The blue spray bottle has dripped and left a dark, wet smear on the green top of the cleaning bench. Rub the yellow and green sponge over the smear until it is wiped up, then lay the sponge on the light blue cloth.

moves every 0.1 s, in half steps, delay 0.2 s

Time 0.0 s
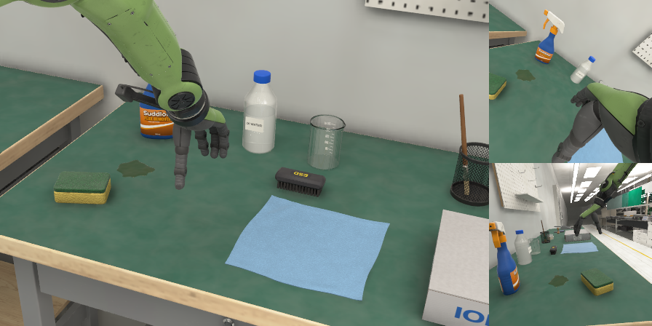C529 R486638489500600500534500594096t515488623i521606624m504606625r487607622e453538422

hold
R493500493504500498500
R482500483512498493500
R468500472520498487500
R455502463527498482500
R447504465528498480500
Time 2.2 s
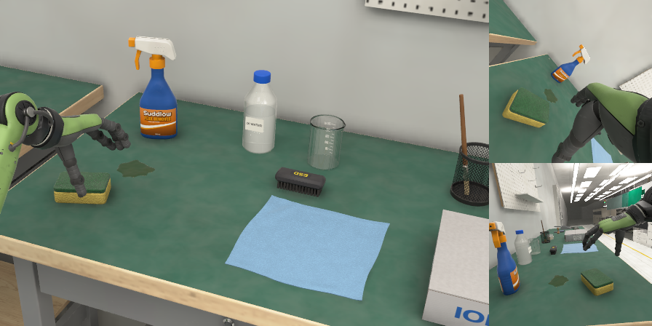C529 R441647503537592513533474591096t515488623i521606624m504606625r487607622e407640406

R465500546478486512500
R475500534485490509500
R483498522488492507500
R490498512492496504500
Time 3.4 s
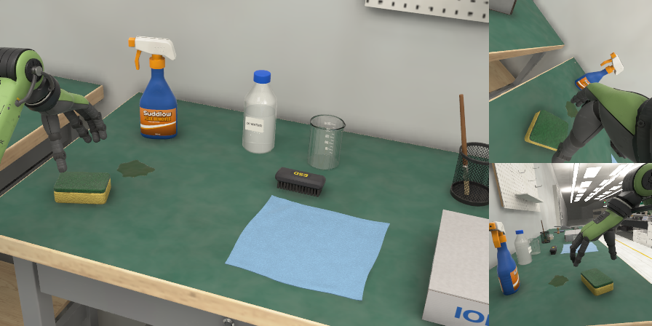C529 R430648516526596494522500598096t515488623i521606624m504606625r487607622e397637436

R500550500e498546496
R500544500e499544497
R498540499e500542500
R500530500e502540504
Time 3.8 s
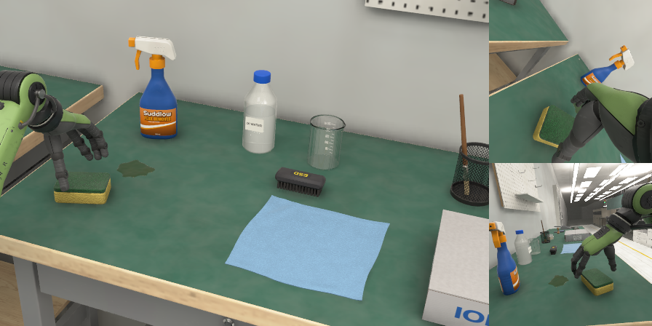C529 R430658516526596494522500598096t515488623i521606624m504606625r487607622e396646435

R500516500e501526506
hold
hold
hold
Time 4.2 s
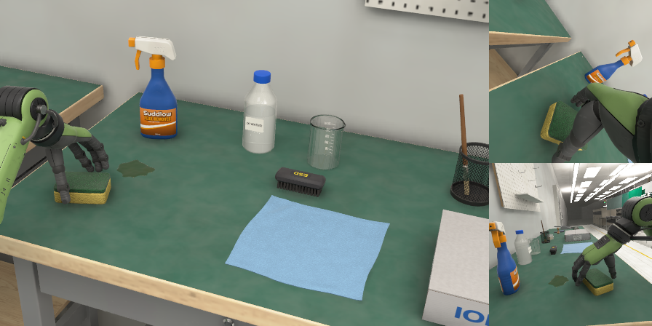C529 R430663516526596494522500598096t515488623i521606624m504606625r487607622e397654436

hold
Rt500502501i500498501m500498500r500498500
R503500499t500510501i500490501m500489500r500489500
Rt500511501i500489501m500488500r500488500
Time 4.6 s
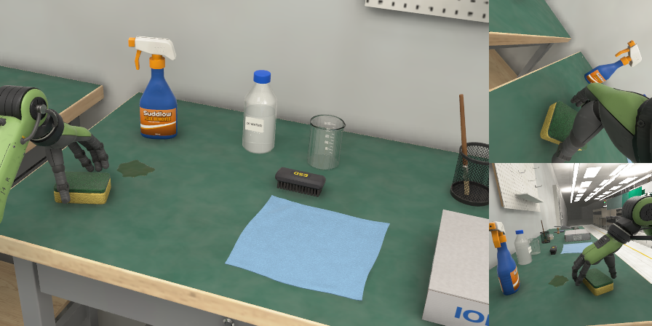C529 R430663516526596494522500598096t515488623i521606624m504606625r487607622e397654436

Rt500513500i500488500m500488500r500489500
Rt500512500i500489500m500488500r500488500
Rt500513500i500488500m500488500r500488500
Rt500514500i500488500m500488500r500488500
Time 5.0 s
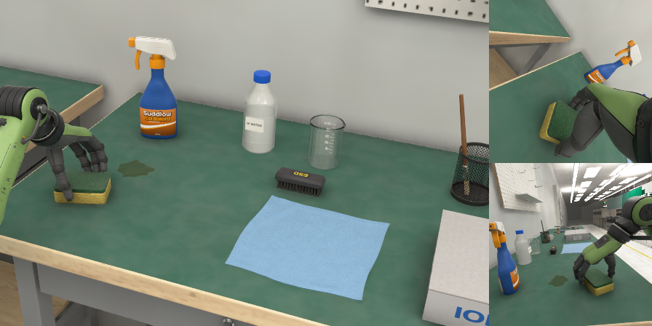C529 R430663516526596494522500597075t515502624i521591625m504592625r488593622e397654436

Rt500512500i500489500m500488500r500488500
Rt500504500i500499500m500499500r500494500
Rt500509499i500497499m500499499r500496500
Rt500514498i500495499m500498499r500497500
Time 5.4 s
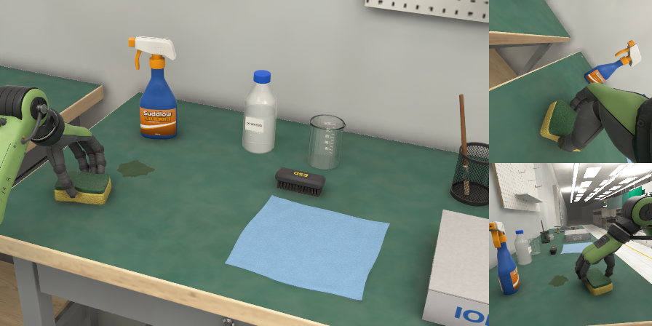C529 R430663516526596494522500598052t516512625i521579626m504579626r487579622e397654436

hold
Rt500512499i500494500m500496500r500496500
Rt500510499i500493500m500495500r500495500
Rt500510499
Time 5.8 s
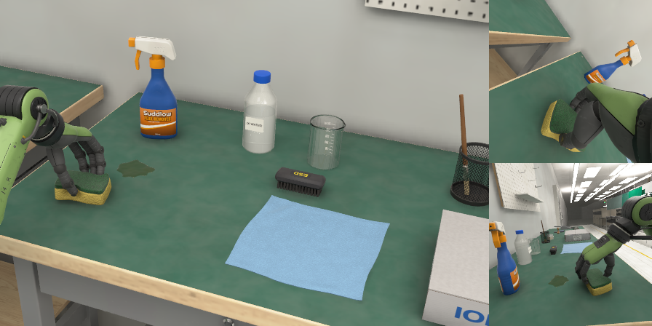C529 R431663516526596494522500598046t516518624i521578625m504579625r487578622e397654436

Rt500510498i500493499m500495499r500495499
R501498503t500511498m500495499r500495499
R507488507500502500500i500494499
R518476517500504500500i500494499
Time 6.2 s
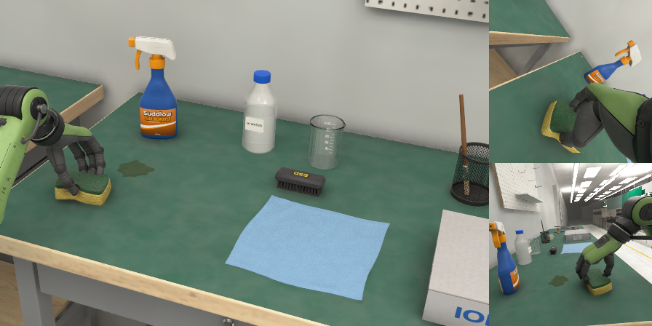C529 R431663516526596494522500598040t516520624i521575625m504576625r487574622e397654436

R537472531500508500500r501497500
R552478544500510500500t499508499r501497500
R561498552500510500500t499507500i500496500
R562516551500508500500t499505500i500497500
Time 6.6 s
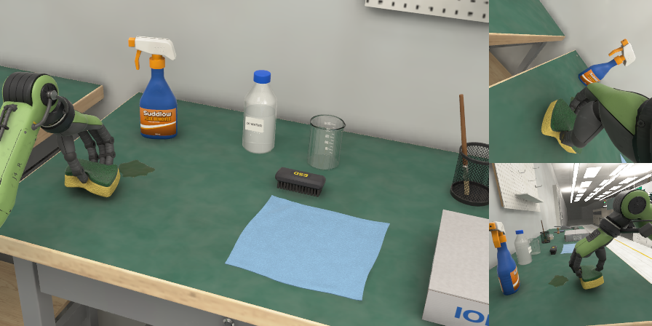C529 R436658521526596493526500596038t516521624i521574625m504574625r487572622e400650441

R553526543501506498500t499505500m500498500r500497500
R543528536t499505499
R536524533501502498500t499504499i500497499
R531518533i500498500r500497499
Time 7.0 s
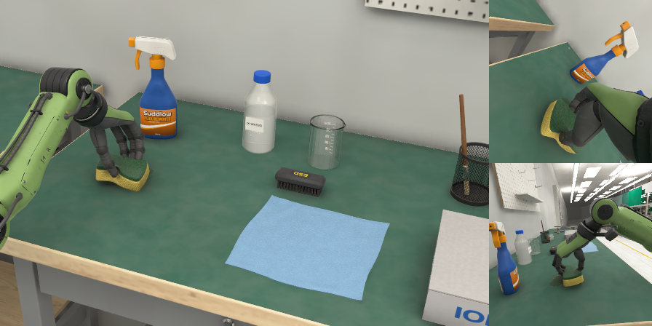C529 R448662531525596491531501595040t516519625i521574625m504574625r487571622e406643449

R528514540t499505500
R525510550500496500500t499510499i500497500
R511508553500492500500t500515498i500495499m500498499
R496506550501490498500t500517498i500495499m500497500
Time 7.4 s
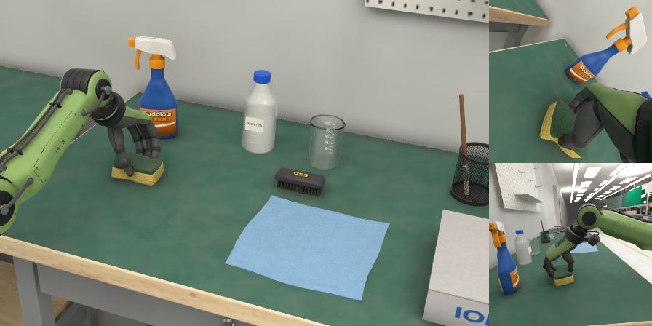C529 R455664539525596491532501595044t516514625i521573626m504573625r487570622e409637455

R480506534503490499500t501515498
R470506516502492501500t501511499i500498500m501499500
R464506493500494500500t501508499i500499500
R463506473t501506500i500499500
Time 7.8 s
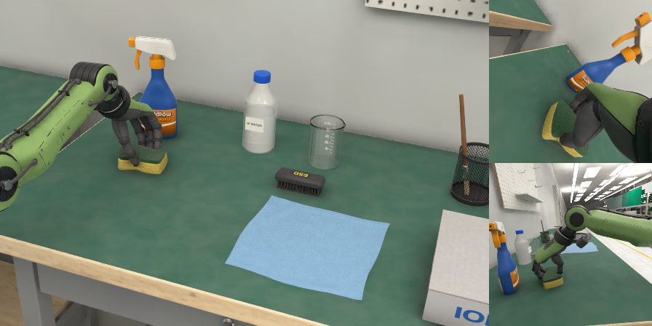C529 R454664548526596493526500597039t514518624i521571625m503572625r487570622e408631462

R469508456499502502500i500499500m500499500
R480508446499506502500t500505500r500499500
R498508448499508502500
R512508460499510502500t500504499
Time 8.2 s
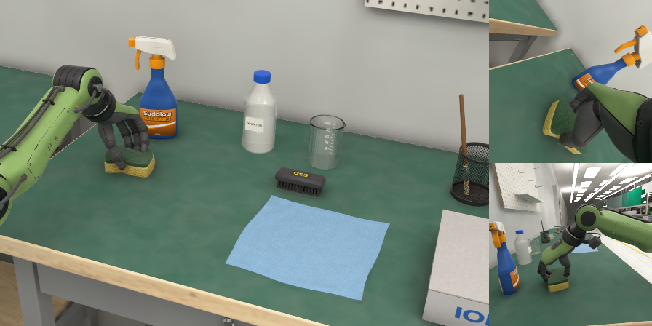C529 R448664542526596494525499597041t515518625i521574626m504574625r487571622e405637457

R525508480499510502500i500498499r501499499
R532508499497508501500
R532508521497502501500i500498500
R528506540t499510499i500496500m500497499r500499500
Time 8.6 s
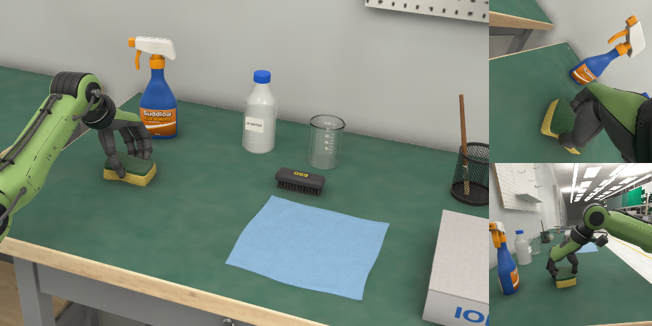C529 R451664536525596492531499595043t517516625i521575625m504574626r487573622e407641452

R516506549500494500500t499515498i500494499m500496499
R500506550500490500500t499518498i500493499
R485506541500490500500t500516498
R473504523500490500500t501512499i500497500m500498500
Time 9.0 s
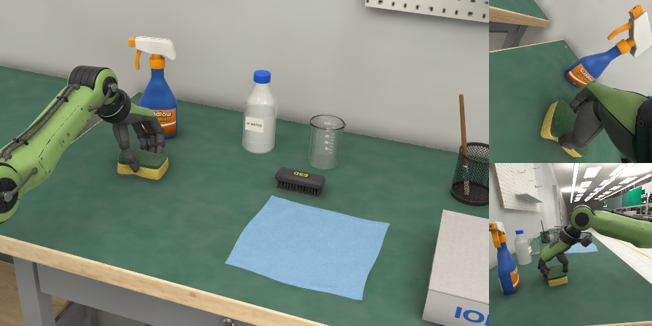C529 R456665544525596492529500596041t515516624i521572625m504573625r487573622e409634458

R465504498t501508499i500499500m500499500
R463506480502496501500t501507499r500499500
R468508462500500500500t501505499
R477508449499504502500i500498500r500499500
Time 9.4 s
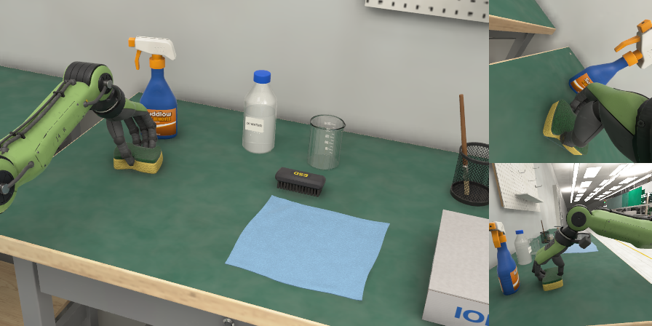C529 R451664547526596494524500597039t515520625i521573626m504574625r487574622e407632461

R492508447499508502500t500504500
R509506453499510502500t500504500
R525494459497514501500
R537480462497516501500
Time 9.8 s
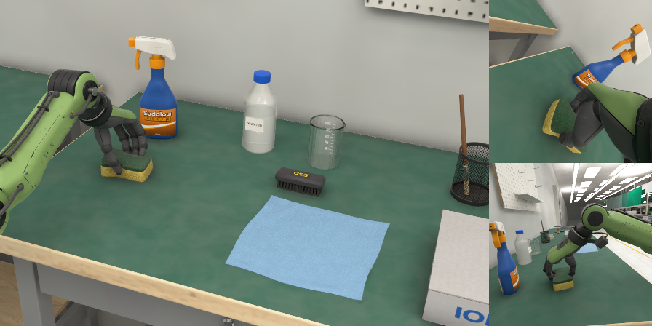C529 R448664538526596494527499596041t516518625i520574626m504575626r487575622e405640454

R547462462500520500500t499505499i500497499
R553450460500524500500
R556452458500526500500
R559460458500526500500t499508500
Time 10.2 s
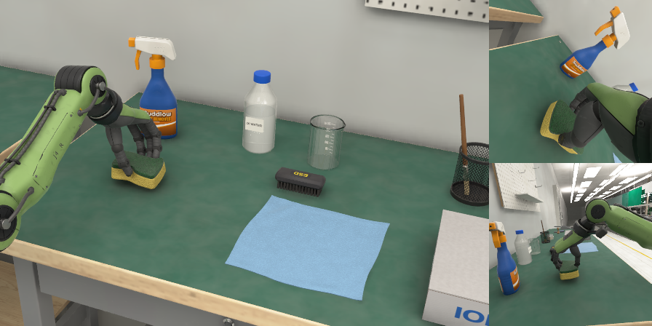C529 R456658529524596490540500592043t516516625i520574626m504574626r487574622e410640450

R551472462500522500500t499512498i500495499m500497499
R539482470498516499500t500513498i500494499m500496499r500498499
R523490484498508499500t500511498i500495499
Rt499507499i500496500m500497500
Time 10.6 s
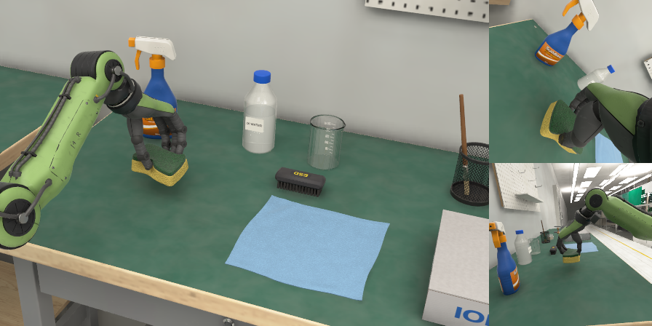C529 R468651521522597486555500583041t516518625i521574625m504574625r487574622e419636447

R501500498t499505500i500497500r501500500
Rm500498500
Rt499505500i500498500
Rt499505499
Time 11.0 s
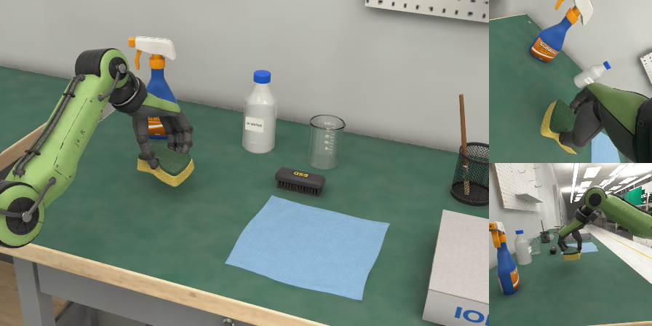C529 R470650520522596485557500582041t516518625i521574626m504574626r488574621e421635446

R501500498500502500500m500498499
R518500488500508500500
R540500476500516500500
R562500464500522500500
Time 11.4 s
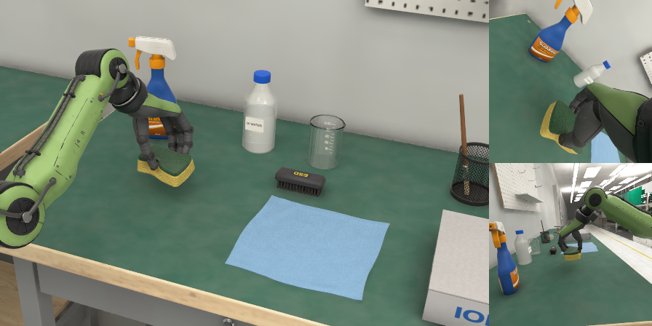C529 R470650519522596485558500581043t516516625i521574626m503574626r488574622e421635446

R577498455500528500500
R584500450500530500500
R582500449500528500500t499506500
R582500449500526500500
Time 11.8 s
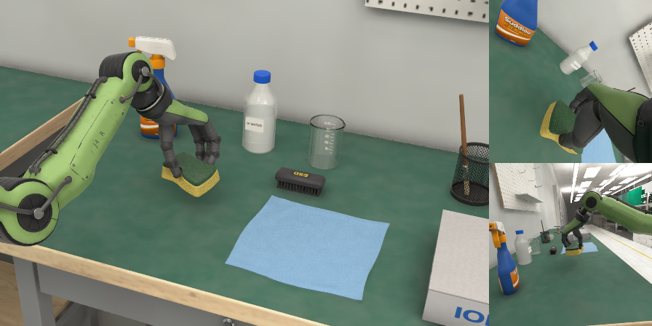C529 R484650511518596481572500570043t516516625i521574626m503574626r488574622e427632443

R583498447501526498500
R583500447501524498500
R583500447500520500500
R583502447498516499500
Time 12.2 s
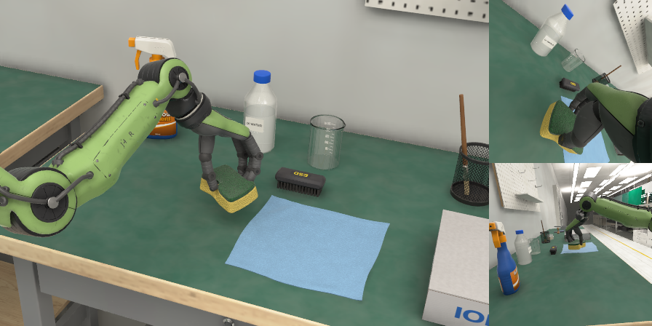C529 R502650500514596478584500554044t515515625i521574626m503574626r488574622e435625440

R580506448501514498500
R575514451501510498500
R569522454
R552532465
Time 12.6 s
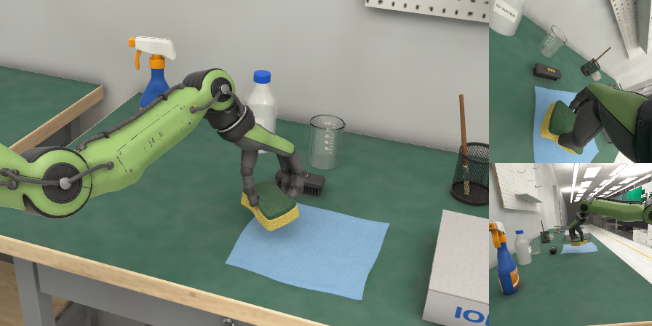C529 R520652489511596476590500543044t515515625i521574626m503574626r488574622e441617439

R533538479500496500500m501498500
R518536488
R509530494501496498500
R501522498r499500500
